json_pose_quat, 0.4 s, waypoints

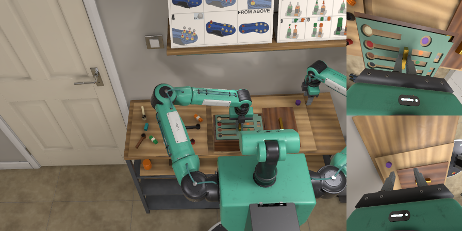R 634 -332 156, 0 0 -100, -100 2 0, 53. L 504 25 134, 2 2 -100, -2 -100 -2, 11. Base. Camera -534 214 1637, 59 8 -80, 1 -100 -9
{"right": {"position": [0.634, -0.332, 0.156], "rotation": [0.000, 0.701, -0.714, -0.002], "gripper": 0.053}, "left": {"position": [0.504, 0.025, 0.134], "rotation": [0.009, -1.000, 0.010, -0.009], "gripper": 0.011}, "base": [0.000, 0.000, 0.000]}

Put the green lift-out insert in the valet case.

{"right": {"position": [0.633, -0.332, 0.156], "rotation": [0.001, 0.701, -0.714, -0.002]}, "left": {"position": [0.505, 0.025, 0.130], "rotation": [0.002, -1.000, 0.010, 0.001], "gripper": 0.000}}
